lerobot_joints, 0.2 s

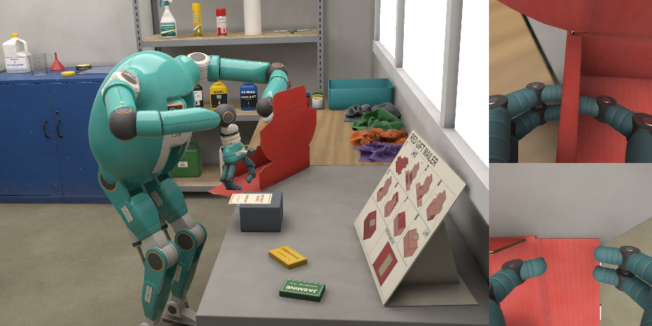R joints 76 70 -53 103 -102 79 -30, 541 -251 833, 18 9 -98, -16 -98 -12, 46, tips 0 -33 131, 12 30 130, -12 30 131. L joints 94 53 -82 109 -139 70 -9, 587 100 819, 61 -4 -80, -13 -99 -5, 4, tips 0 12 129, 12 -10 129, -12 -9 131. Torso joints 416. Base. Camera 1409 -1762 1463, -47 83 -30, 88 48 -4
{"right_j1.pos": 76.5, "right_j2.pos": 69.5, "right_j3.pos": -53.1, "right_j4.pos": 102.9, "right_j5.pos": -102.4, "right_j6.pos": 79.4, "right_j7.pos": -30.2, "right_grip.pos": 36, "right_thumb_x.pos": 0.0, "right_thumb_y.pos": -32.8, "right_thumb_z.pos": 131.2, "right_index_x.pos": 11.5, "right_index_y.pos": 30.4, "right_index_z.pos": 130.2, "right_middle_x.pos": -11.5, "right_middle_y.pos": 30.0, "right_middle_z.pos": 130.8, "left_j1.pos": 94.1, "left_j2.pos": 52.6, "left_j3.pos": -81.9, "left_j4.pos": 108.9, "left_j5.pos": -139.0, "left_j6.pos": 70.3, "left_j7.pos": -9.0, "left_grip.pos": 3, "left_thumb_x.pos": 0.0, "left_thumb_y.pos": 11.6, "left_thumb_z.pos": 128.8, "left_index_x.pos": 11.5, "left_index_y.pos": -9.6, "left_index_z.pos": 129.1, "left_middle_x.pos": -11.5, "left_middle_y.pos": -8.9, "left_middle_z.pos": 131.4, "t1.pos": 416.1, "forward.pos": 0.0, "left.pos": 0.0, "turn_left.pos": 0.0}

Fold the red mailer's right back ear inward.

{"right_j1.pos": 81.5, "right_j2.pos": 62.5, "right_j3.pos": -55.3, "right_j4.pos": 86.3, "right_j5.pos": -100.1, "right_j6.pos": 83.4, "right_j7.pos": -41.6, "right_grip.pos": 36, "right_thumb_x.pos": 0.0, "right_thumb_y.pos": -31.3, "right_thumb_z.pos": 129.6, "right_index_x.pos": 11.5, "right_index_y.pos": 31.3, "right_index_z.pos": 130.4, "right_middle_x.pos": -11.5, "right_middle_y.pos": 30.8, "right_middle_z.pos": 130.5, "left_j1.pos": 92.6, "left_j2.pos": 51.7, "left_j3.pos": -83.1, "left_j4.pos": 108.9, "left_j5.pos": -143.9, "left_j6.pos": 70.7, "left_j7.pos": -6.4, "left_grip.pos": 0, "left_thumb_x.pos": 0.0, "left_thumb_y.pos": -5.1, "left_thumb_z.pos": 116.4, "left_index_x.pos": 11.5, "left_index_y.pos": 0.7, "left_index_z.pos": 121.6, "left_middle_x.pos": -11.5, "left_middle_y.pos": 9.9, "left_middle_z.pos": 119.5, "t1.pos": 415.3, "forward.pos": 0.0, "left.pos": 0.0, "turn_left.pos": 0.0}
